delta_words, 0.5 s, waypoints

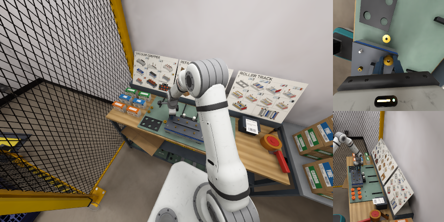R 39 697 498, 0 100 0, -2 0 100, 25. Base. Camera 1573, 0 79 62, 100 0 0

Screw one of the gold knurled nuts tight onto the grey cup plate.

R right 0 cw 1 open 16 B500500500
